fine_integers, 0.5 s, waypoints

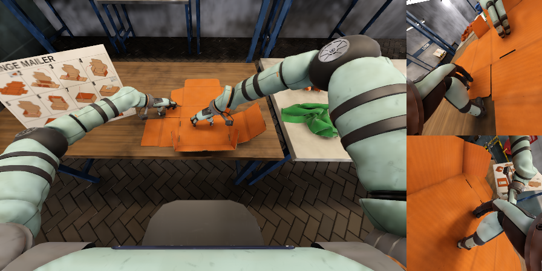R 520 2 815, 14 1 -99, -3 100 1, 67, tips 13 -1 105, 18 79 105, 4 79 105. L 605 173 803, 11 -17 -98, -51 83 -20, 26, tips 11 -12 90, 13 -65 91, 5 -37 62. Base. Head 0 50. Camera 139 2 1337, 52 0 -85, 0 -100 0
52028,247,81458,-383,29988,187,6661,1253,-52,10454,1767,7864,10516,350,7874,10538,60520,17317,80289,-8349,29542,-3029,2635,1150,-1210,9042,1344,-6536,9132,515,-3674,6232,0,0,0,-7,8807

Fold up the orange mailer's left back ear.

51977,173,80473,-409,30038,283,5153,1653,529,10520,1866,7778,10612,349,7855,10537,60592,16968,81237,-7883,28062,-7242,2484,1550,-1310,9042,1345,-6550,9137,516,-3682,6233,5,-7,-1,-9,8806
